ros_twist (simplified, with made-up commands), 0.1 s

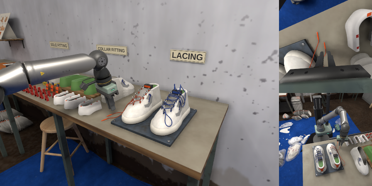R 570 142 41, 20 -5 -98, 26 97 0, 12. Base. Camera 69 -349 374, 77 52 -36, 56 -83 0

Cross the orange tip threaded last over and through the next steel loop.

twist: {linear: {x: -0.007, y: 0.006, z: -0.069}, angular: {x: 0.00, y: 0.02, z: 0.17}}
gripper: {position: 0.012}
cmd_vel: {linear: {x: 0.000, y: 0.000}, angular: {z: 0.00}}
